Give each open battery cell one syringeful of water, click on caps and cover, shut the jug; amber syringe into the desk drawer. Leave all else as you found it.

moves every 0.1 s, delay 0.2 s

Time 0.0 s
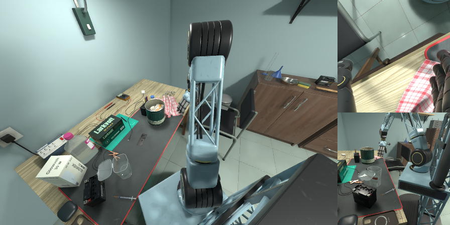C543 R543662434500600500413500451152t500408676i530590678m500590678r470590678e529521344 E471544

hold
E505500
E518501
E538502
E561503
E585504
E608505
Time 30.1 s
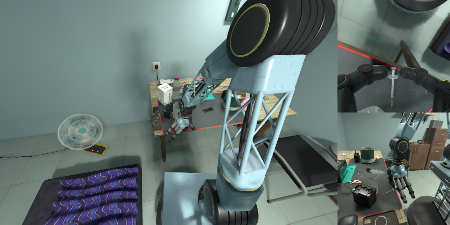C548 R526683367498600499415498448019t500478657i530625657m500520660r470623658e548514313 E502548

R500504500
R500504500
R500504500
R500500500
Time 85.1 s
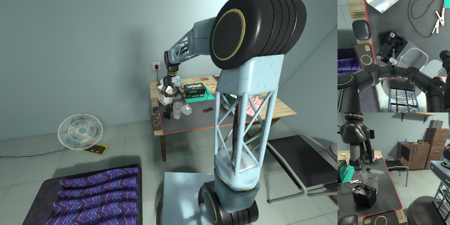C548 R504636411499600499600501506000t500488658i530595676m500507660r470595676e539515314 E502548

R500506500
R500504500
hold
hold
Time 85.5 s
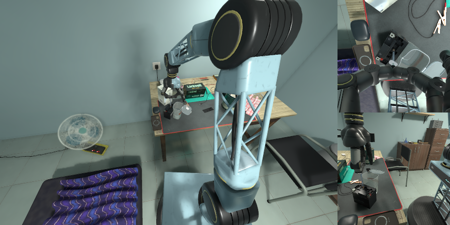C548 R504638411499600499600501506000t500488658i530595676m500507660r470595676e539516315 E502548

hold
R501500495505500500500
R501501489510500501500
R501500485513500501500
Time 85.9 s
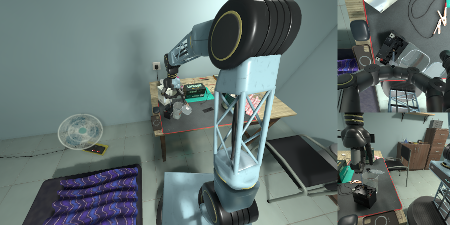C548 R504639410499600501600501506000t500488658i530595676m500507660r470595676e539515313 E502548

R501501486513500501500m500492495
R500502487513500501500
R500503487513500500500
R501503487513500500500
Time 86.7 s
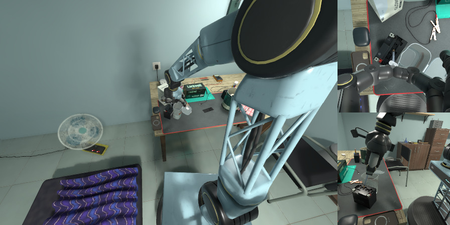C548 R505641401497593536600501506000t500488658i530595676m500507660r470595676e541506290 E502548

R500505490511500501500
R500503494
hold
hold
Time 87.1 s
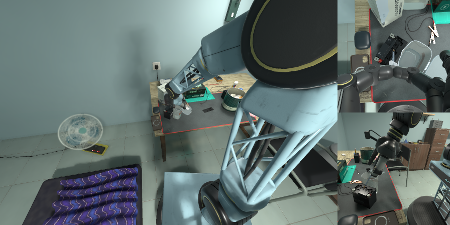C548 R505643397495587549600502507000t500488658i530595676m500507660r470595676e540504284 E502548

hold
hold
Rt500504497i500502499m500494496r500503499
Rt500499499i500514492m500500498r500514492
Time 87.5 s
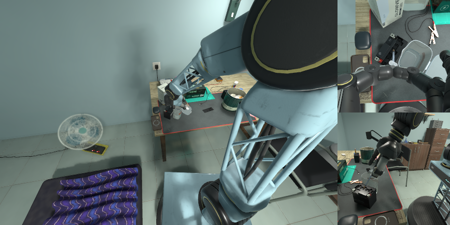C548 R505643397496587549600501506000t500488658i530595676m500507660r470595676e540504284 E502548

Rt500494500i500522487m500508500r500517490
Rt500493500i500521486m500511500r500516490
Ri500516489m500511501r500516489
Ri500510492m500509501r500512491
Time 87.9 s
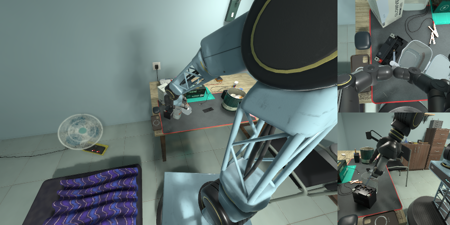C548 R505643397496587549600501506005t500484658i530615665m500512659r470611667e540504284 E502548

Rr500509493
Rt500499500m500505501
hold
Rm500502502
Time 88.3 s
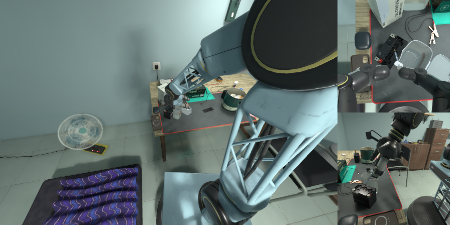C548 R505643397496587549600501506015t500481658i530624657m500519659r470625657e540504284 E502548

hold
Rm500500502
hold
Rm500500501
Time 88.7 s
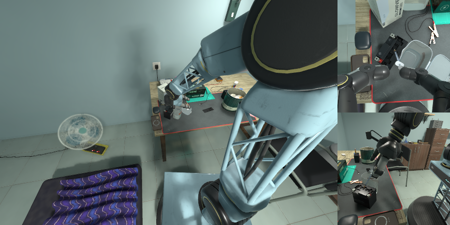C548 R505643397496587549600501506016t500480658i530624657m500520660r470625657e540504284 E502548

R501499500495500499500m500500501
R501499501490500499500m500500501
R501499502486500499500
R501499502483500499500e505506523
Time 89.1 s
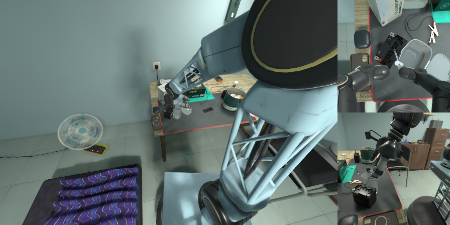C548 R505642397496590543600501506015t500480658i530624657m500519661r470625657e540505286 E502548

R501499502481500499500m500500501
R502499502479499499500
R501499501480499499500
R503500501484499499500m500502501
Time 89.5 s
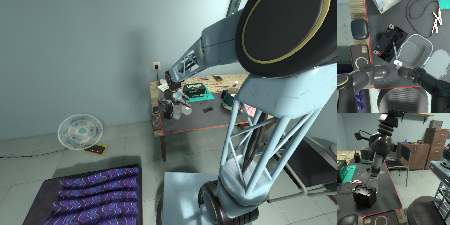C548 R506642397498598520600501506013t500480658i530624657m500516660r470625657e542507295 E502548

R504501500491500499500
R505501501502500500500m500502500
R503500500512500501500
R502500499518500501500m500502501
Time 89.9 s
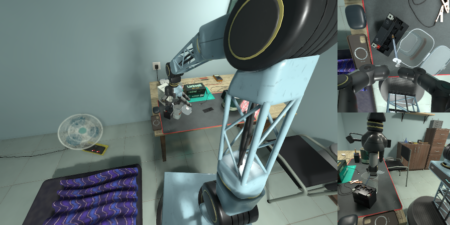C548 R507642397498600508600501507014t500480658i530624657m500517660r470625657e542509301 E502548

R502501499520501501500
R503501499521501501500m500499500
R502500499519500501500
R500499499512500501500
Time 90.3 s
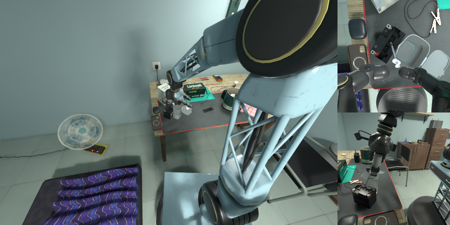C548 R508642398497594533600501506015t500480658i530624657m500519661r470625657e542506290 E502548

hold
hold
hold
R500500500500499500500
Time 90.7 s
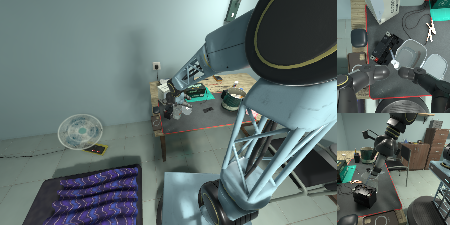C548 R508642398496590543600501506014t500480658i530624657m500518660r470625657e542505286 E502548

R501500502500494500500
R502500504500489499500
R504500506500486499500
R503500505500487499500
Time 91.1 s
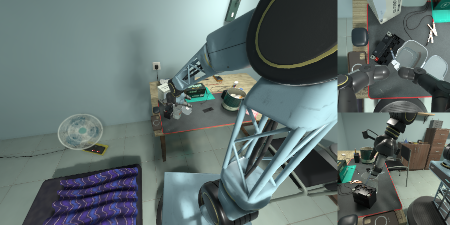C548 R509642399494590542599501514014t500480658i530624657m500518660r470625657e543505286 E502548

R503500503500492500500
hold
hold
hold
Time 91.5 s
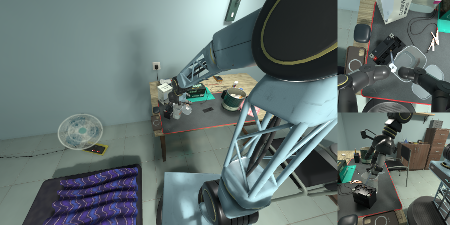C548 R509642400489590541597500526014t500480658i530624657m500518660r470625657e546505288 E502548

R500500500498508503500
R500500500496515505500
R499500500495519507500
R500499500495520507500
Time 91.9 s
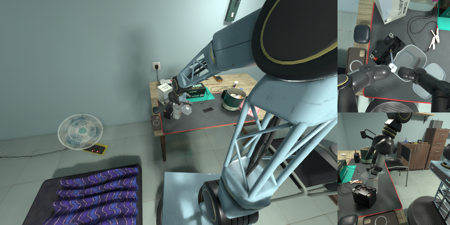C548 R509642400490591540599504516014t500480658i530624657m500518660r470625657e545505288 E502548

R500499500495519507500
R500500500496517506500
R500501500497510503500
R500500500499504501500
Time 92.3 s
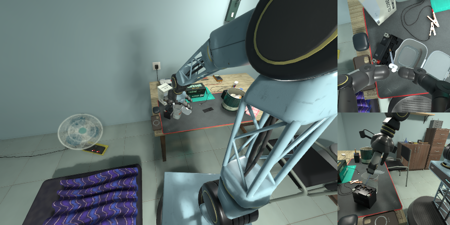C548 R509642400491593536598514489014t500480658i530624657m500518660r470625657e544505289 E502548

hold
hold
Rt500501500m500498500
Rt500505500m500495500
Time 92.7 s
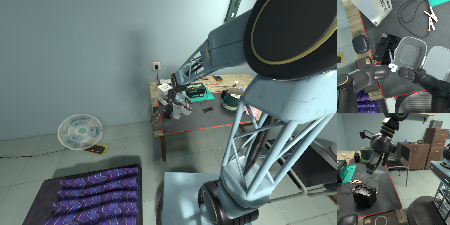C548 R509642400492593536598515485014t500480658i530624657m500518660r470625657e543505289 E502548

Rm500495500
Rt500504500m500495500
Rt500504500m500495500
Rm500495500
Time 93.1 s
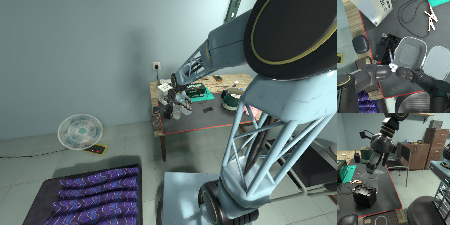C548 R509642400492593536598514485005t500485658i530624657m500513660r470625657e543505289 E502548

Rt500504500m500495500
Rt500500499m500497498
Rt500501498i500496503m500496496r500497503
Ri500493506r500494505
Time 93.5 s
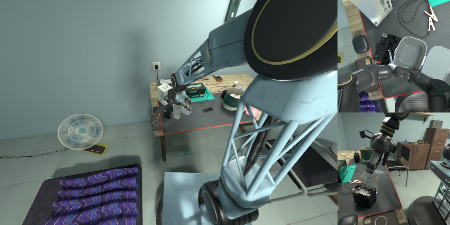C548 R509642400492593536598515485000t500487658i530624657m500509661r470625657e543505289 E502548

Rt500503499i500492506m500495497r500493506
Ri500492506r500494504
Ri500493505r500494504
Ri500493505r500495504
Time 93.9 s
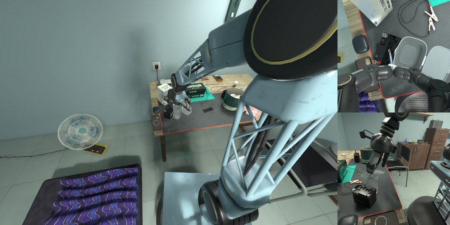C548 R509642400492593536598515485000t500487657i530616664m500509660r470617663e543505289 E502548

Rr500493505
hold
Ri500498501r500498501
Rm500494497r500498501
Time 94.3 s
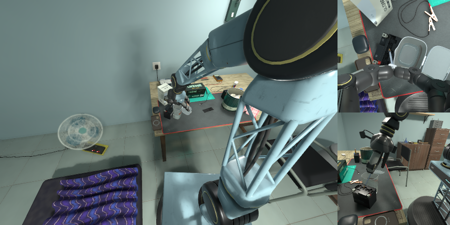C548 R509642400492593536598515485000t500487657i530609669m500509660r470610669e543505289 E502548

hold
hold
R498497507494500499500
R495494514488499497500
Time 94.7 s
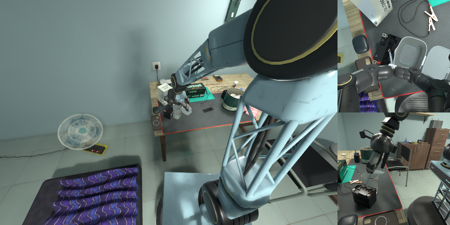C548 R509642400492593536598515485000t500487657i530608669m500509660r470608669e543505289 E502548

R492493519485499496500
R492494518485499496500
R492495518485500496500
R493497518485499497500
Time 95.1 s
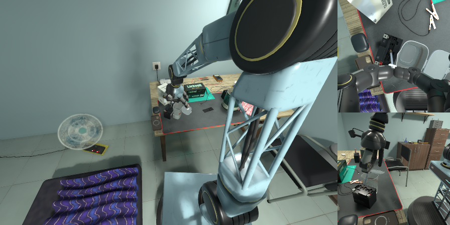C548 R507639406496598519598507484000t500487657i530608669m500509660r470608669e541509300 E502548

R494495515488499497500e496515533
R496491511491499498500
R498484506
R499479502
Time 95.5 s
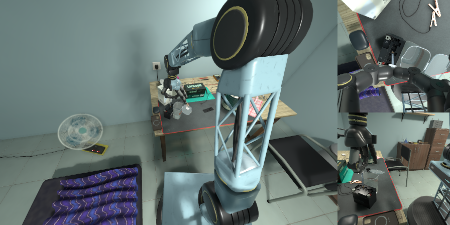C548 R504637411500600501599500484000t500487658i530608669m500508660r470608669e539515313 E502548

R501473499
R501470499
R500473501
R500480500
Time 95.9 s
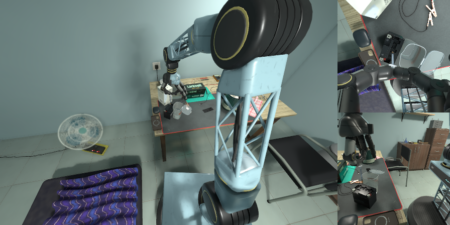C548 R504627412500600500599500485000t500487658i530608669m500508660r470608669e540513310 E502548

R500490500
hold
hold
hold
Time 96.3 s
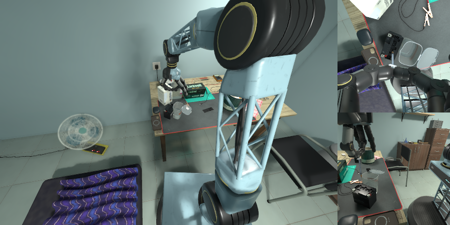C548 R504622412500600500599500485000t500487658i530608669m500508660r470608669e540513309 E502548

R510500496500503499500
R521500491499506499500
R530501486499509498500
R531505486499511497500
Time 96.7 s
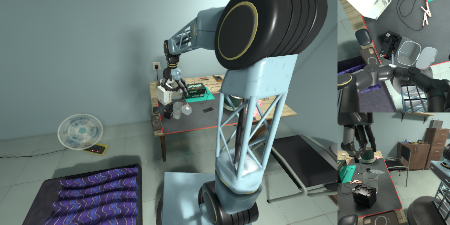C548 R508622410501600500598499481000t500487658i530608669m500508660r470608669e541512307 E502548

R519518491497514493500
R505531498495515488500
R492541505493513483500
R488542506492510480500
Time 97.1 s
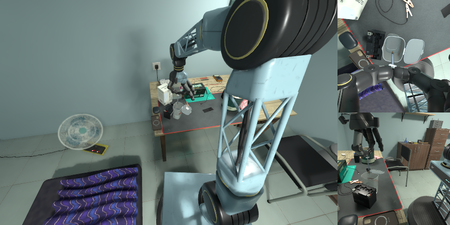C548 R516628406509599495592490463000t500487658i530608669m500508660r470608669e539512308 E502548

R489538505492505480500
R491534504491502481500
R494526502493500485500
R496520502495500490500
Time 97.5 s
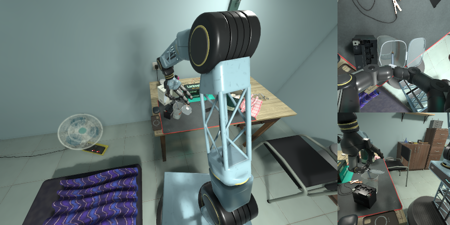C548 R513643408534592482582462458000t500487658i530608669m500508660r470608669e526524325 E502548

R497515500
R498513501e498507508
R499508501
hold
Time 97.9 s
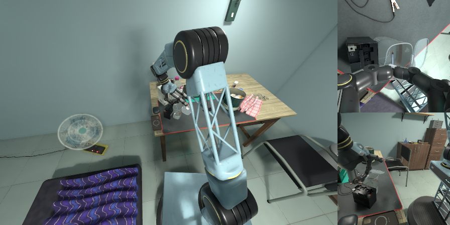C548 R512651408542588478578453460000t500487658i530608669m500508660r470608669e520530331 E502548

hold
hold
hold
R499500500
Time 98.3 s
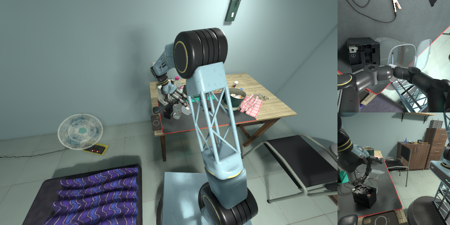C548 R512651409542588478579453460000t500487658i530608669m500508660r470608669e521530332 E502548

R498500501
R497500501
R496500502500499499500
R496500502
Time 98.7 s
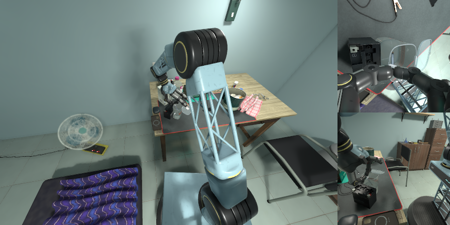C548 R511651409542588478579453460000t500487658i530608669m500508660r470608669e520531332 E502548

R496500502
R501500499
hold
hold
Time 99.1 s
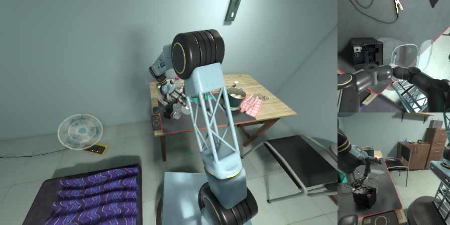C548 R510651409543588478579452461000t500487658i530608669m500508660r470608669e519531332 E502548

hold
hold
hold
R499497501m500496498
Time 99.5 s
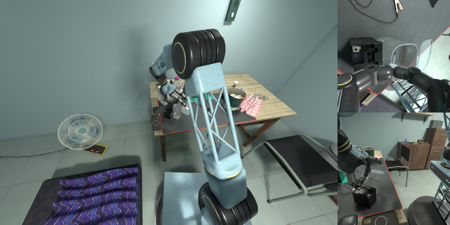C548 R511651409543588478579452460000t500487658i530608669m500508660r470608669e519531332 E502548

R498495502
R497494502501500501500
R497495501
R496494501
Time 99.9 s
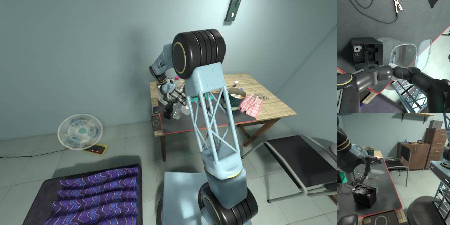C548 R510650410542588479579453460000t500487658i530608669m500508660r470608669e519531332 E502548

R496495502
R496495502
R497495502
R497494502
